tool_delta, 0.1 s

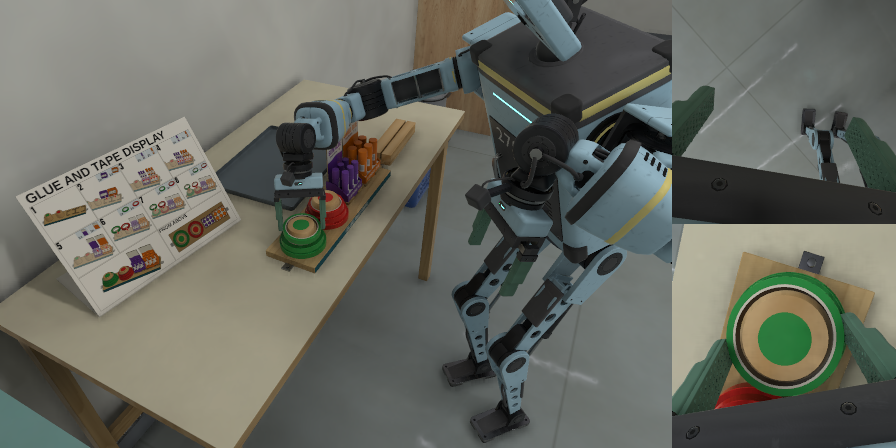R -103 756 912, 2 93 -36, -100 0 -3, 90. L 231 547 558, -19 98 -7, -18 3 98, 110. Base. Camera 833, -2 64 77, 100 3 0

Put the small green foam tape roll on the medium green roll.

R497500508500500500494 L500500500
